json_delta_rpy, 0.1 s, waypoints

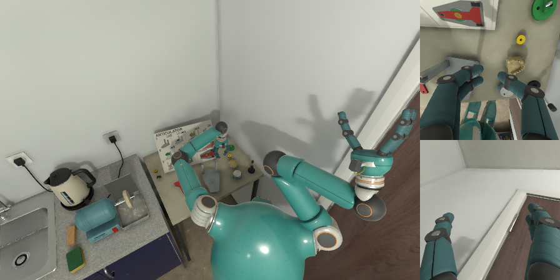R 129 -207 1682, 63 14 77, -56 -61 57, 126, tips 0 -75 146, 12 74 147, -12 74 147. L 527 254 977, -2 1 -100, 50 -86 -2, 24, tips 0 22 145, 12 -19 147, -12 -19 147. Base. Camera -357 82 2045, 67 18 -72, 21 -98 -5

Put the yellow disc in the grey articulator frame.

{"right": {"position": {"x": 0.1, "y": -0.2, "z": 0.0}, "rotation": {"roll": -0.1, "pitch": 0.3, "yaw": 0.2}, "index": {"index_x": 0.0, "index_y": -0.1, "index_z": 0.0}, "middle": {"middle_x": 0.0, "middle_y": -0.1, "middle_z": 0.0}}, "left": {"position": {"x": 83.7, "y": -40.8, "z": -69.4}, "rotation": {"roll": 0.4, "pitch": -0.8, "yaw": 0.2}, "grip": 0.27, "thumb": {"thumb_x": 0.0, "thumb_y": 3.3, "thumb_z": -0.2}, "index": {"index_x": 0.0, "index_y": -5.6, "index_z": 0.1}, "middle": {"middle_x": 0.0, "middle_y": -5.6, "middle_z": 0.1}}, "base": {"forward": 0.0, "left": -0.1, "turn_left": 0.0}}
